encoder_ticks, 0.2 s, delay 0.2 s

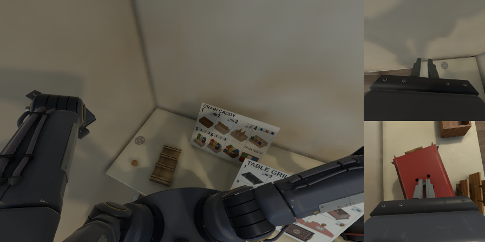R joints 80 39 -26 55 4 39 -151, -18 -881 205, -27 -47 -84, -86 51 0, 7. L joints 63 -37 50 119 -17 49 -137, 348 327 418, 39 48 -79, 77 -64 0, 17. Torso joints 581. Base. Camera 46 -12 790, 63 -7 -77, -11 -99 0
2954,2494,1754,2674,2091,2489,330,7,2770,1627,2620,3405,1860,2605,485,17,581,0,0,2048

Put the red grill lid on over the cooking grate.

2952,2502,1754,2677,2090,2477,335,0,2771,1628,2620,3405,1860,2604,485,17,581,0,0,2048
